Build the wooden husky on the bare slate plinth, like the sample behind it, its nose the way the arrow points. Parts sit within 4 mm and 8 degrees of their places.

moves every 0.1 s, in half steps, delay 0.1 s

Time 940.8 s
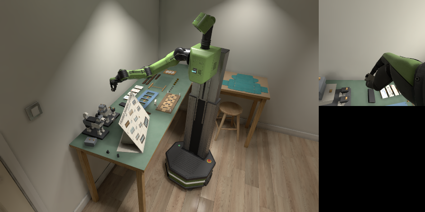C535 R404698596482598510437481575008t517530624i516563625m507545563r490543556e474676629

R443518445490480483500
R439520431488474483500
R442518424487470485500
R448512419487468486500
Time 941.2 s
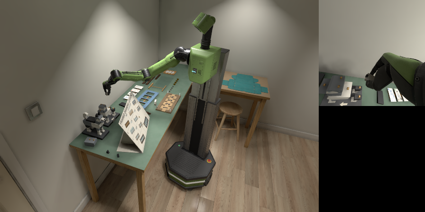C535 R391703582495600499423497563008t517530624i516563625m507545563r490543556e470674612

R457506415488468489500
R464506411490466491500
R472516413491468494500
R480528423491472496500
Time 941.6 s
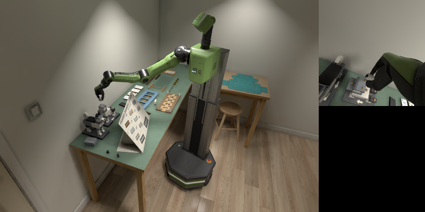C535 R385704566504600492411507545008t517530624i516563625m507545563r490543556e468670599

R489538452494482499500
R496538483
R500526500t500508498i501492498
hold
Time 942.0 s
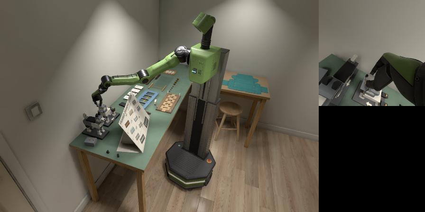C535 R383712558507599490407510535008t517530624i516563625m507545563r490543556e468667591

hold
hold
R503502497498502500500
R505506495
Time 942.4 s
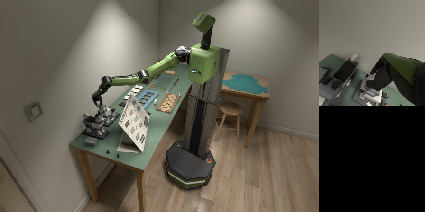C535 R383712558506599489407510536009t517530624i515563626m507545563r490543556e468667591

R503514497
R502522499
R500528500
R500528500
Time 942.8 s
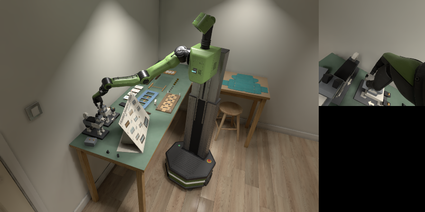C535 R384716557506599488407510536009t516530624i515563626m507545563r490543556e469668591

R501518502
R503510505t499508498
R503504505
R501502502
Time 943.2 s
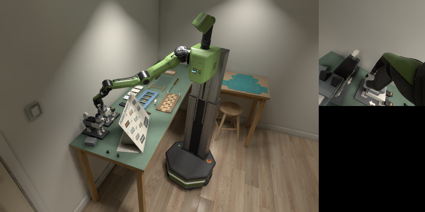C535 R384720558506599488407510536008t516530624i515563626m507545563r490543556e469669591

R500502500
R500504500
hold
R502504500
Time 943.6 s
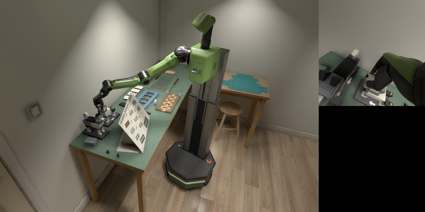C535 R384720558506599488407510536008t515530624i515563626m507545563r490543556e469669591

R502506500
R500506500
hold
hold
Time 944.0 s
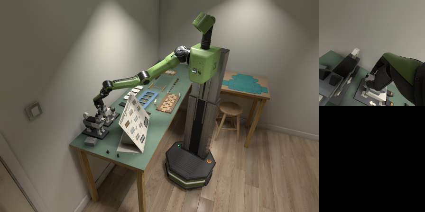C535 R384721558506599488407510536008t515530624i515563626m507545563r490543556e469669591

hold
R502504500498502501500
R502508500498504501500
R502508500
R500504500
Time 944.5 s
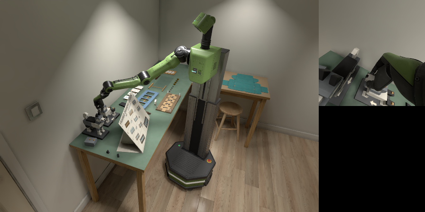C535 R384722558505599487408510538008t515530624i515563626m507545563r490543556e470670591

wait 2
Rt501506498i501494498
Rt500502500i500498500
Rt500499500i500501500
Rt500498500i500502500
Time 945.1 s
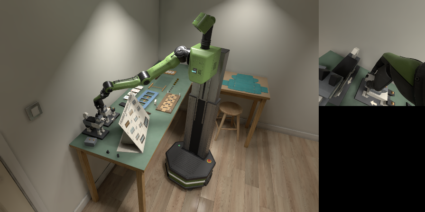C535 R384723558506599487408510538009t515530624i515563626m507545563r490543556e470670591

Rt500497500i500503500
Rt500496500i500503500
Rt500498500
hold
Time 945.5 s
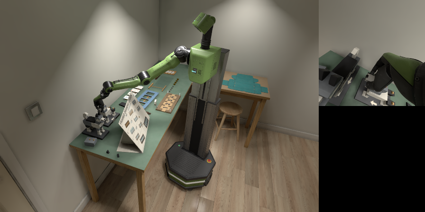C535 R384723558506599487408510538014t515527624i515566626m507545563r490543556e470670591

Ri500501500
R500492502
R499480504500502500500
R499468506502502500500i500501500m500499503r500499502
R497460505502502500500m500499506r500498506
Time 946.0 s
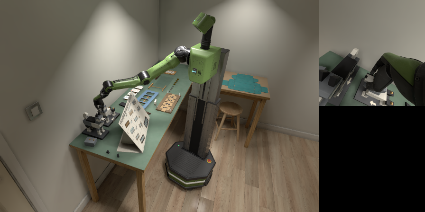C535 R384721559505599488408510538015t515526624i515568626m507545563r490543556e469670592

R497456505r500498508
R499458506502502500500m500500506r500498506
R501474506i500499500m499500505r500499504
Rm499500505r500500503
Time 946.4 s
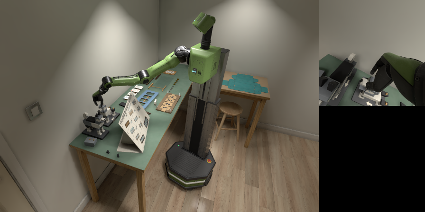C535 R383712560505599489409509540015t515526624i515569626m507544569r490541563e468668593

R500500500m500500502
Rm500500502
R500498498
R500488498e499488498
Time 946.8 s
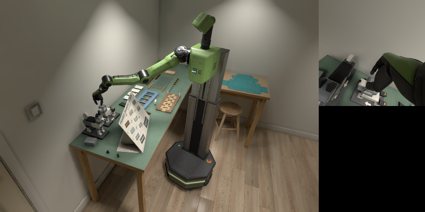C535 R383711560505599489409509540015t515526624i515568626m506543573r490540566e468668593

R500472500e499470498
R500458500e500456500
R502452500e500452500
R502454500e500454500
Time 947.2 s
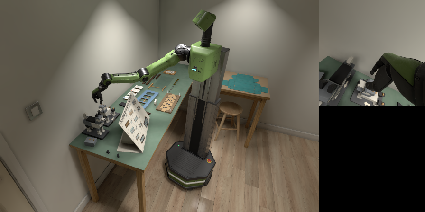C535 R383706560505599489409509540015t515526624i515568626m506543574r490541566e468663593

R502466500e500464500
R500484500
hold
hold
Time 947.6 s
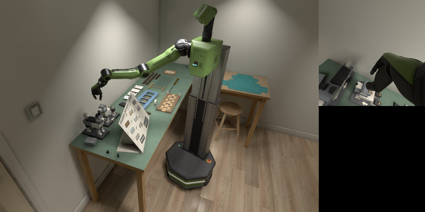C535 R383699560505599489409509540015t515526624i515568626m506543574r490541566e468655593

hold
hold
R502480500t500499500i499501499
R502464500500502500500
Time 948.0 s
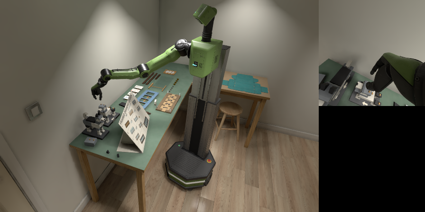C535 R383699560505599489409509540015t515526624i515568626m506543574r490541566e468655593

R500456500
R500460500
R500474500
hold
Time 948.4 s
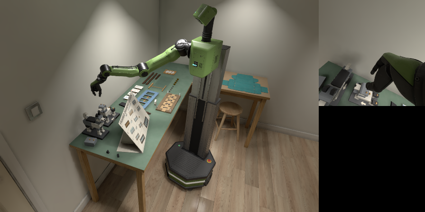C535 R383690560505599489409509541016t515525624i515569625m506543574r490541566e467653593

hold
hold
B496500504
B485500517
B469499535
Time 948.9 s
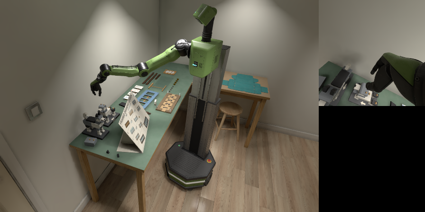C535 R383690560505599489409509541016t515525624i515569625m506543574r490541566e467653593

R508494502 B455498550
R512492503 B446497558
R508494503500498500500 B444497560
B448497556
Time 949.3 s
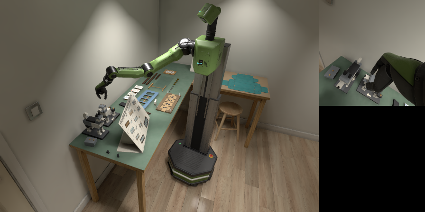C535 R399690548506599490405509528016t515525624i515569625m506543574r490541566e478653592

B458498545
B473499529
R495504497 B490500511
R495504497500502500500 B504500504
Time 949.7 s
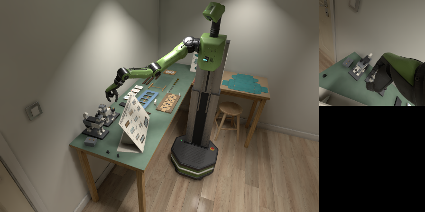C535 R418689539508599491401509514016t515525624i515569625m506543574r490541566e489653592

R496504495 B516500507
B526500516
B536501523
R502502492 B544501528
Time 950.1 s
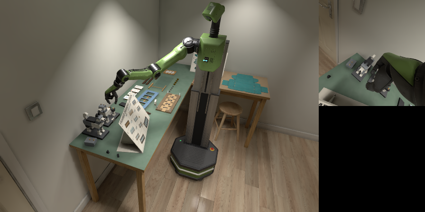C535 R417690530508599491401509513016t515525624i515569625m506543574r490541566e488653585

B551501532
B557502535
B563502540
B567502541
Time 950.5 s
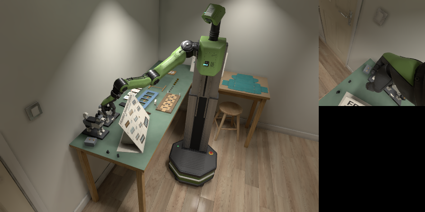C535 R422690487509599492400509502016t515525624i515569625m506543574r490541566e487653545

R502500497 B569503542
B570503543
B570503542
B568502539
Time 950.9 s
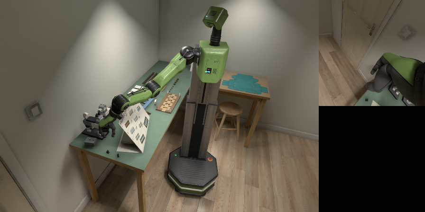C535 R433690437510599493401509490016t515525624i515569625m506543574r490541566e490653503

B563502538
B558502535
B551502532
B544501526
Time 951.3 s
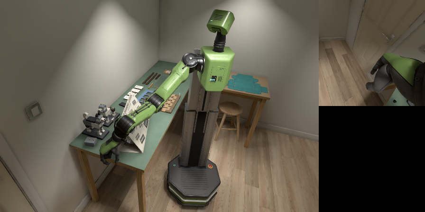C535 R446690399511599494403509480016t515525624i515569625m506543574r490541566e495653475

B535501521
B526501515
R498496507 B516501510
hold
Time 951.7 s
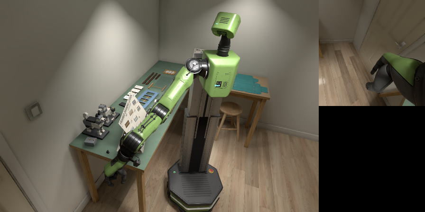C535 R457690374511599495404509473016t515525624i515569625m506543574r490541566e501653453

hold
R499500508500500500500 B500500500
R493518518502502503500
R486542528506502505500
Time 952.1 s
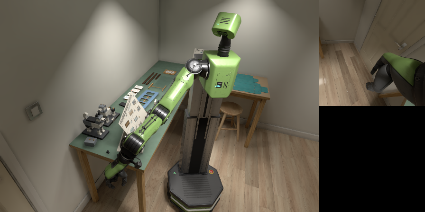C535 R458690374511599495404509473016t515525624i515569625m506543574r490541566e501654452

R476564545510504507500
R469572563510504510500
R468574575511504512500
R468572578514502512500
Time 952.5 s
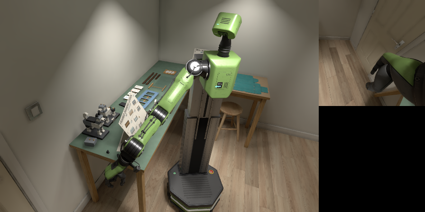C535 R453702382505600501403505476016t515525624i515569625m506543574r490541566e498660458

R470568577514502512500
R471566579514502512500
R472562583512502513500
R472558587512500513500
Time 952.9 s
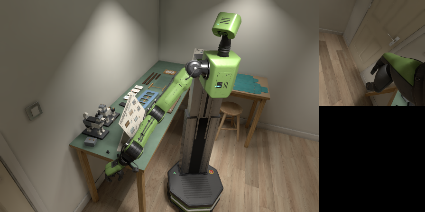C535 R445718401495599512403498477016t515525624i515569625m506543574r490541566e493669475

R473556592514498512500
R474552593515498511500
R477548594515496511500
R478544595514496512500
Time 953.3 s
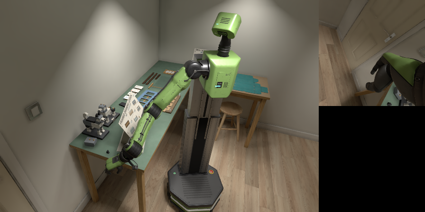C535 R439729418487597520403492476016t515525624i515569625m506543574r490541566e490672486

R479542597515494511500
R482538600514494509500
R485534601516492508500
R486534602518492507500
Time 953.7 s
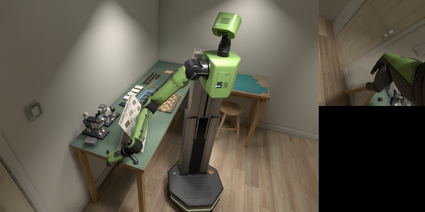C535 R434738439479593529405487471016t515525624i515569625m506543574r490541566e485672502

R487534601516490505500
R490536602517490503500
R492540600517490500500
R495546595516492495500
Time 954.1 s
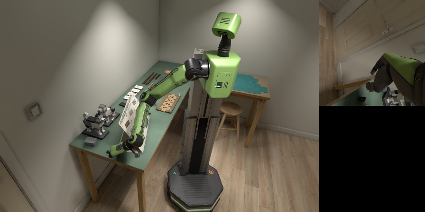C535 R431745461472588538408487463016t515525624i515569625m506543574r490541566e481668516

R498540571511494495500
R500530544506496495500
R501516522
R500506507502500499500
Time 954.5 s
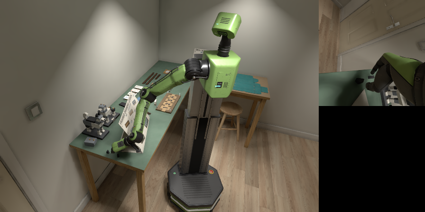C535 R430753478473585545410493457016t515525624i515569625m506543574r490541566e482667524

hold
hold
R502514496505502496500
R502530493510502493500
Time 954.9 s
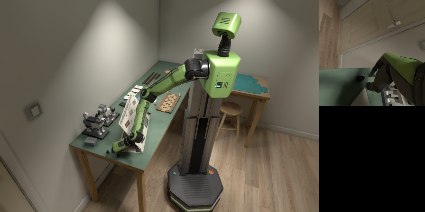C535 R430754478473585545410494457016t515525624i515569625m506543574r490541566e483668523

R501540494504502492500
R499538498494500492500
R500528503
R500514503496500498500
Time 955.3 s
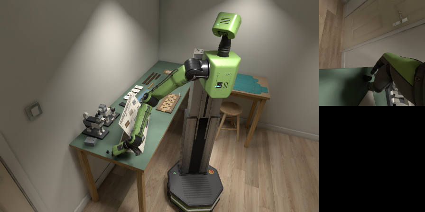C535 R430761477478586547409500458016t515525624i515569625m506543574r490541566e486673519

R500506500
hold
hold
hold
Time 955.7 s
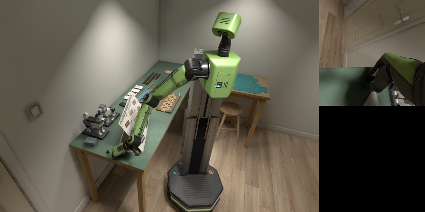C535 R430763477479587545409500458016t515525624i515569625m506543574r490541566e487674519

Rt500504500i500497500
Rt500505500
Rt500505500i500497500
Rt500504500i500496500
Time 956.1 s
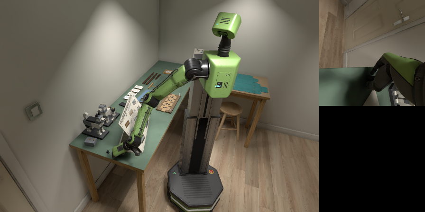C535 R430763477479587545409500458011t515529624i515567625m506543574r490541566e487673519

Rt500504500
Rt500504500i500496500
Rt500504500i500496500
Rt500504500i500496500
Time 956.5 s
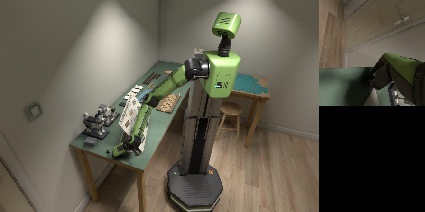C535 R430763477479587545409500458004t515534624i515563625m506543574r490541566e487673519

Rt500504500i500496500
Rt500504500i501496500
Rt500503499i500497499
Rt501507497i501493497m500500497r500500498
Rt502511496i502489496r500500497
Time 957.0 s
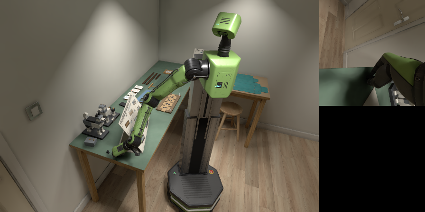C535 R430763477479587545409500458001t515536625i516561626m506543574r490541566e487673519

R501498502t501511496m500500497
R501496502m500500497r500500497
R503488500500498503500m500500497r500500497
R502478499501498504500m500500497
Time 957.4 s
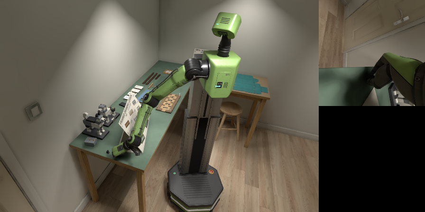C535 R430762478479587545409500458000t515537624i516560625m506544571r490541563e486673519

R503460500500496507500m500500497r500500497
R503450500500494510500
R503464500m500500497r500501497
hold
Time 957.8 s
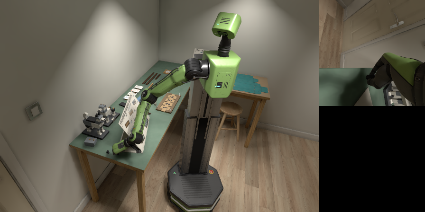C535 R431754478472585544411495455000t515537624i516560625m506544567r490541559e482667524

Rt502510497m500500497r500501498
hold
R500498497
R500482483500498503500m500501498r500501499
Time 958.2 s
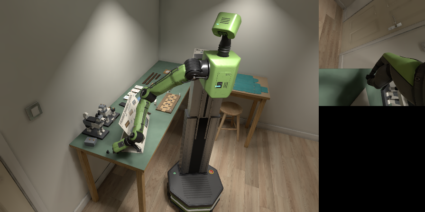C535 R431753477472585545411495455000t515537624i516560625m506544564r490542557e482667524

R497464462501496504500
R496448441500496507500
R497440425500496507500
R498436420502496506500
